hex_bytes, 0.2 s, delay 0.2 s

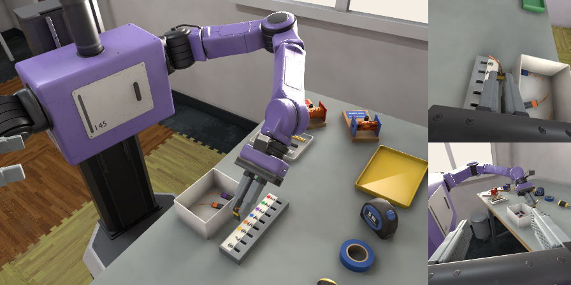R -395 414 477, 90 13 41, 42 -9 -90, 94. L 11 580 472, -51 62 -59, -76 0 65, 12. Camera 1452, -5 65 76, 100 7 0

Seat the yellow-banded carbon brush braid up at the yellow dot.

8008008008008008000007DA777832800800800EBD
